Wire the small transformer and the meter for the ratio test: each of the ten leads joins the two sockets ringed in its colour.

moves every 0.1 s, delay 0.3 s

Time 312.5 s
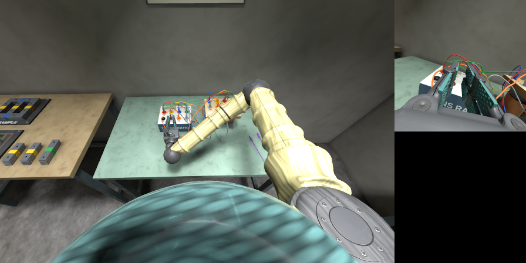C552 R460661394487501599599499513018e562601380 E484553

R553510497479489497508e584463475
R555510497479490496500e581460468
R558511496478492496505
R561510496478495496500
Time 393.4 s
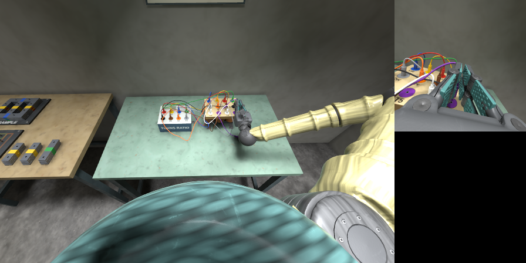C553 R557646410498500600600500502006e652572333 E484553

R499503500
hold
hold
R499504500
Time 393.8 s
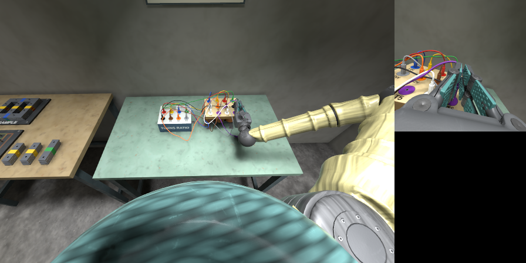C553 R557648410498500600600500502006e651573334 E484553

R499507500
R499509500499500500500
R500510500498500500500
R501512500497500500500
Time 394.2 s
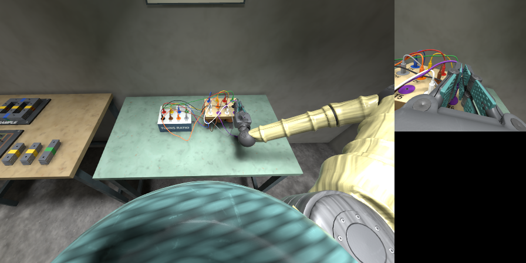C552 R557649410498500600600500502006e650573335 E484553

R501513500496500500500
R500510500
hold
hold
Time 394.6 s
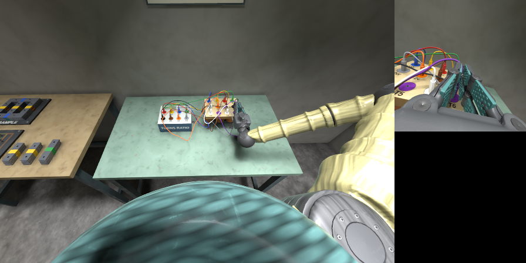C552 R557650411498501600600500502006e650574336 E484553

R501504500499500500500
R501500500500500500500
R500498500500500500500
hold
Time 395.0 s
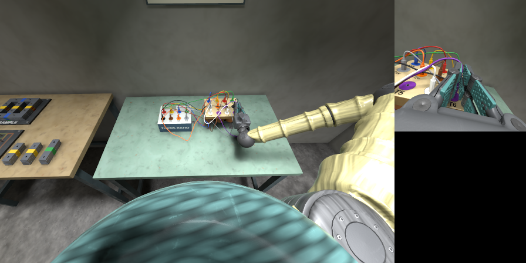C552 R557651411498501600600500502006e649574336 E484553

hold
R500498500500500500512
hold
hold
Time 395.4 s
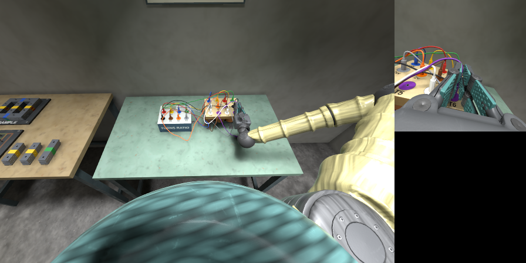C553 R557650410498501600600501502006e649573335 E484553

hold
R499500496
R499500489
R500498476
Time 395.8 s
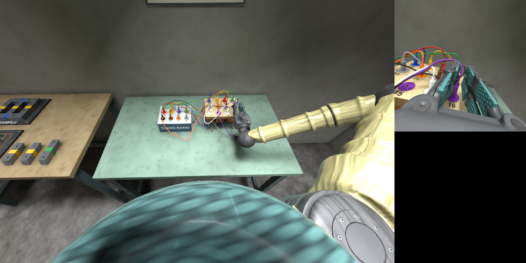C553 R557650410498500600600501502018e650573335 E484553

R501494462
R501492461499501496500
R501492474496503490500
R500500490490506480503
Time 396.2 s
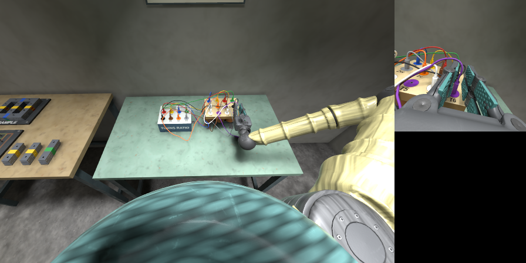C553 R557650403498501600600501502018e653574331 E484553

R500510503483509469500
R500517508477508464507
R500517508472504465500
R501514503468499468511e488472513
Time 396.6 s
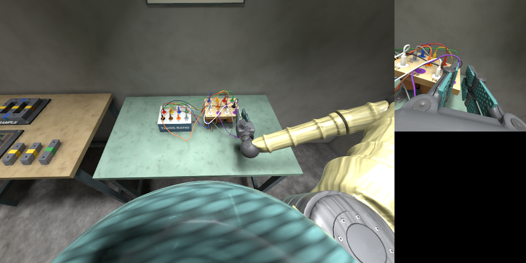C552 R558648394503508600599485498018e654573330 E484553

R500510497465493473500
R500507492465487483509
R499505489467483495500
R498507488469481503500
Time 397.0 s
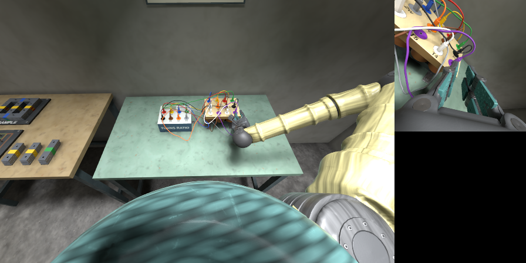C553 R559655396521540589578438509024e646563339 E484553

R495513490471479507500
R494520495473477509500
R494525499476476508500e505494491
R494528501479477505503e489484513
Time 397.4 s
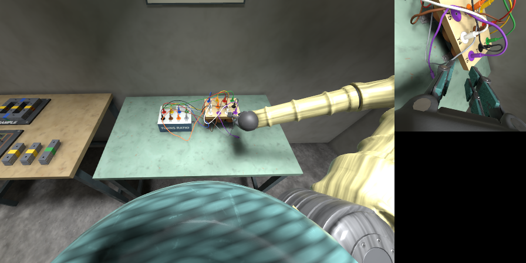C552 R558659391506580560560449562033e656555324 E484553

R495530503481478503500
R495531504485482502500
R496530505491488501500
R498527502495494500500
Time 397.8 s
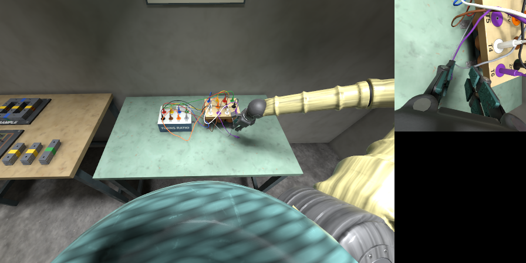C552 R556669390484594531539477589036e655552324 E484553

R500520500
R499512500
R499505500
hold
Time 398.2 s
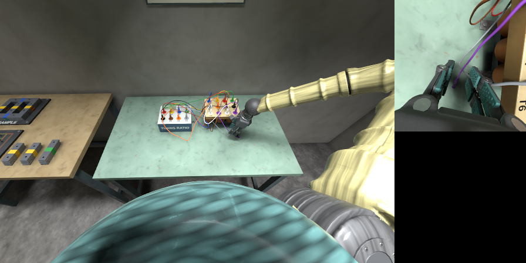C553 R555682392478597512522493597036e645547337 E484553

hold
R502503502501503504480
R504506504502506507500
R505506504503507508500
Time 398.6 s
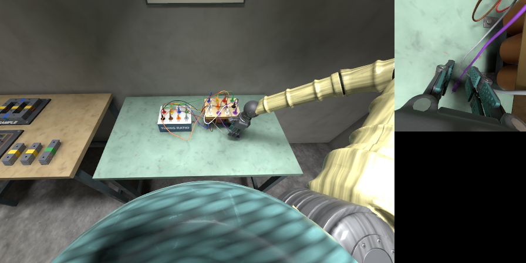C553 R554685392478597512521493597036e643548339 E484553

R504504503503506508500
R503507502502505506500
R501511502501503504500
R500513501
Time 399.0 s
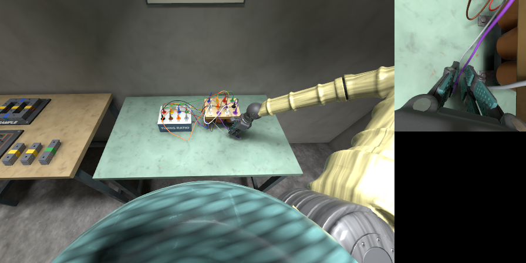C553 R556688393470594517530492595016e649554333 E484553

R500512500
R500509500
R499507499
hold
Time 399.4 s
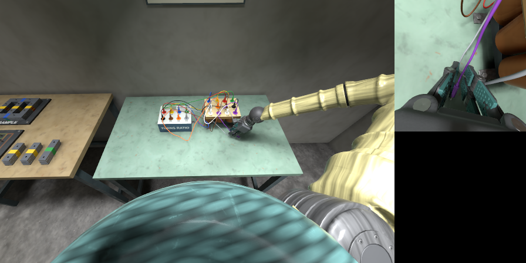C553 R557692394466592519534493594016e649557334 E484553

hold
hold
R500500500500500500484
hold
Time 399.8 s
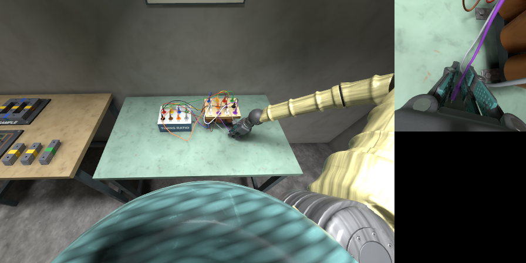C553 R557695394466592519534493594016e648557336 E484553

hold
hold
hold
hold
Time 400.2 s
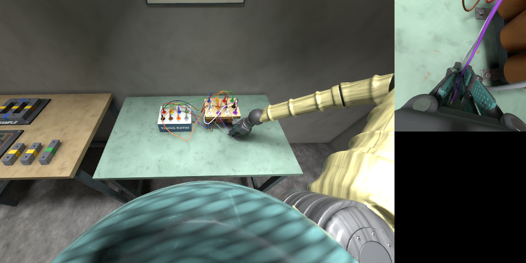C553 R557695394466592519534493594006e648557336 E484553

R502493498
R504484496500501500500
R502471493498505501500
R499459491496510502500
R491451493495517503500e522499469
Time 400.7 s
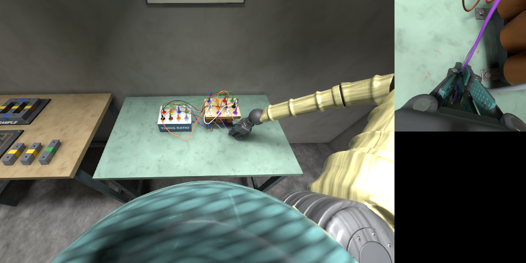C553 R558693393466592519534493594005e650557332 E484553

R484448495495522505500
R480452500501522506500
R479458504508520506500
R478461507513519507500
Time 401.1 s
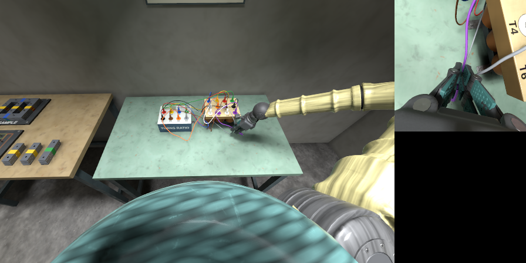C553 R557678391466592521548498588005e657556323 E484553

R478464509515518508500
R479466510517517509500
R480468511518516509500
R482470512520516510500
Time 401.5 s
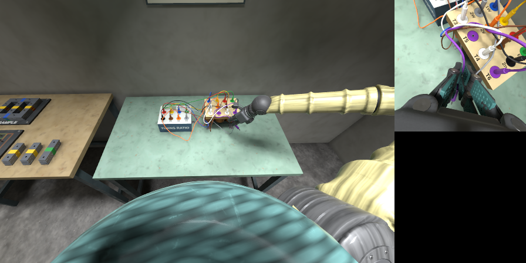C553 R548659392467586539572497569005e662559315 E484553

R483473513521516511500
R485476514523515511500
R487479515525515512500
R490483517526516512500
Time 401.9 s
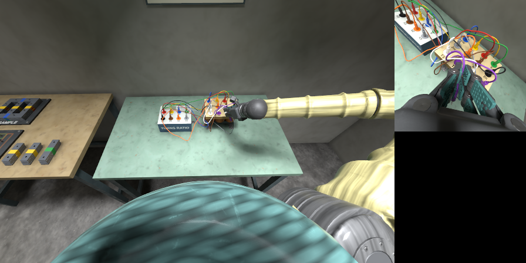C553 R540645397470567568588492547005e661562317 E484553

R493487518529516511500e463510549
R495494518529515509500
R497504517527513505500
R499515514521511502500
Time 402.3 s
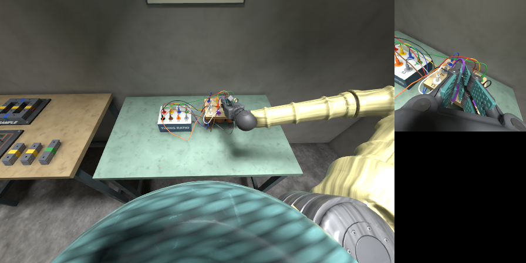C552 R534634405482529594598497520005e649566335 E484553

R499527508511506501500
R499530503
R500523500
R499513499
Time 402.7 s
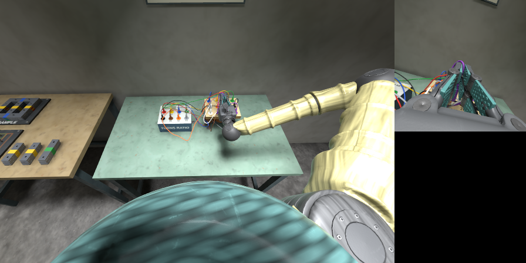C553 R533635411496496600600501504005e637572349 E484553

R498506498
R496501497
R495499496
R495498497
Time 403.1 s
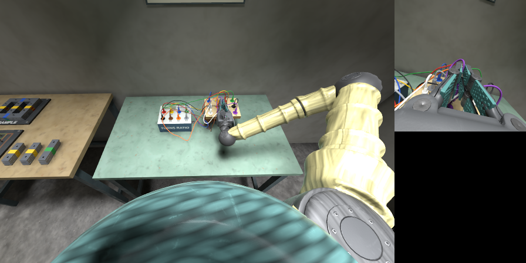C553 R533645412498493600600501502005e631578354 E484553

R497496498
R499495499
hold
hold
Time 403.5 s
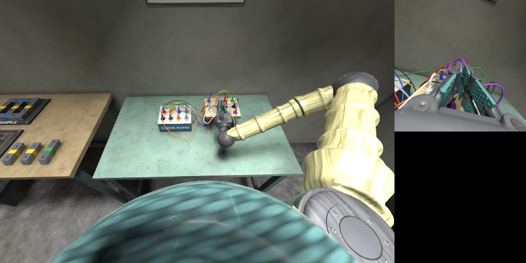C553 R532645411498493600600501502005e630578355 E484553

hold
hold
R503502499500500498500
R506504498
R506504498499500499500
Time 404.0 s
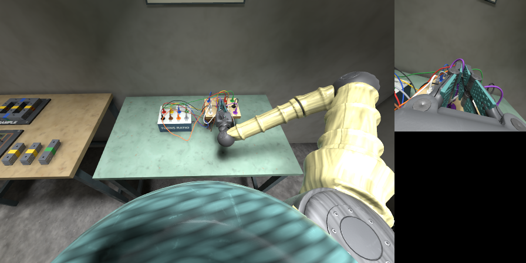C553 R531644411498493600600501502005e630577354 E484553

R504504499
R501504499
R498503500
R494501501
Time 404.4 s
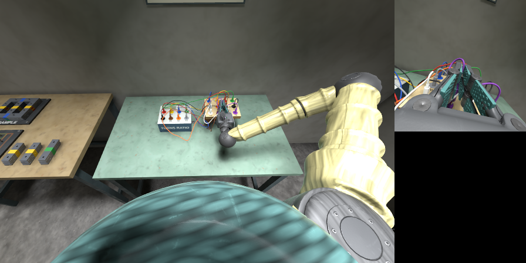C553 R533646410498494600600499502005e631577353 E484553

R490500502
R487501503
R486501503
R488501503500500500500
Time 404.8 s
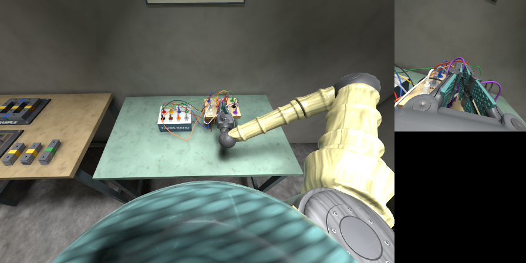C552 R533647410498494600600498502005e630578354 E484553

R490500502
R495499501
R500497499
R505495498
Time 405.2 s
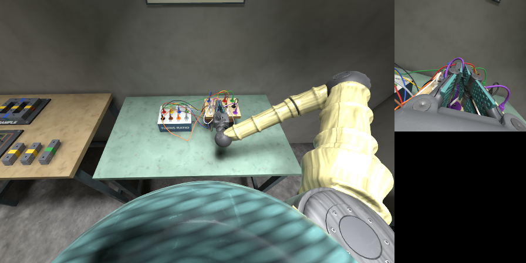C552 R527647412498494600600498502005e625579358 E484553

R508495498
R509497498
R507499498
R504500498
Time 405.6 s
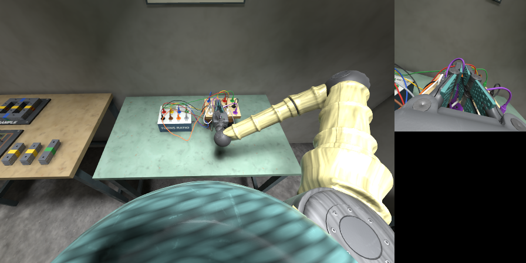C553 R528646411498494600600498502005e626578357 E484553

hold
hold
hold
R500500500504500502500
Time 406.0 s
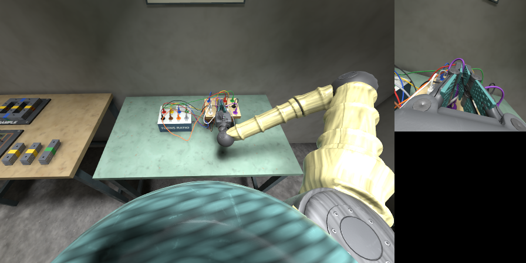C553 R531645411498494600600498502005e629577355 E484553

R500500499507500504500
R500500499508500504500
R500500499508500504500
hold
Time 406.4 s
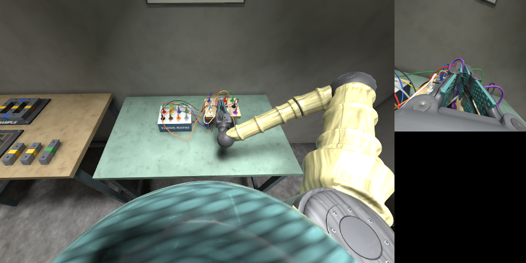C552 R531645411498490600600500502005e629578355 E484553

R499500499502500501500
hold
hold
hold
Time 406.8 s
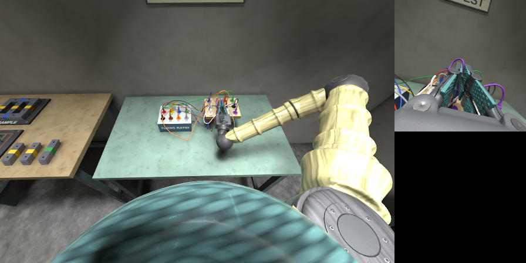C553 R531645410498482598600505502005e627581357 E484553

R499502500
R499504500
R499505500499501500500
R500505500
R500503500500500500500
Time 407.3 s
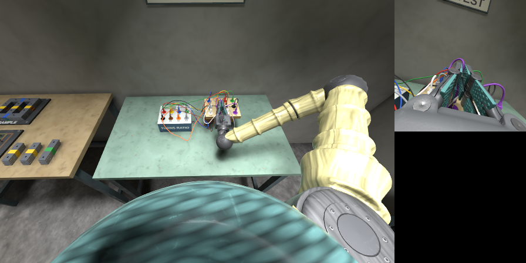C553 R531646410499481598600505502005e626582357 E484553

hold
hold
R499504500
R500507500
